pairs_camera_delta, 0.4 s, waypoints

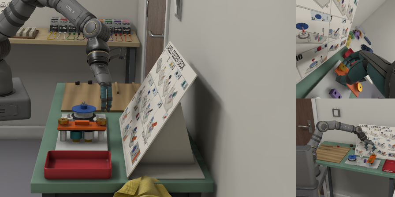R -123 17 1392, -5 96 29, 21 30 -93, 39, tips 13 14 105, 20 65 105, 5 65 106. Base. Camera 541, 5 -95 -29

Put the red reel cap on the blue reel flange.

position x=+21 y=-45 z=+152 rotation rx=+0.6 ry=-4.7 rz=-1.6 grip=+1 thumb thumb_x=+0 thumb_y=+0 thumb_z=+0 index index_x=+0 index_y=+0 index_z=+0 middle middle_x=+0 middle_y=+0 middle_z=+0 | base forward=+0 left=+0 turn_left=+0.0
